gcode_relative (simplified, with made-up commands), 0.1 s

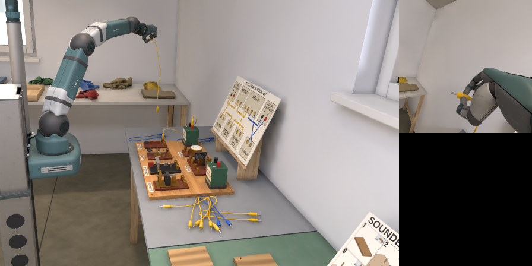R 588 515 566, 27 61 -75, 82 26 51, 1, tips 19 35 107, 19 56 108, 7 45 63. Base. Camera 38 -1443 755, 39 86 -33, 92 -39 7

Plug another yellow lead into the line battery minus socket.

G91 G1 X15.4 Y12.8 Z-8.9 A-0.2 B-4.4 C0.7 S0.0
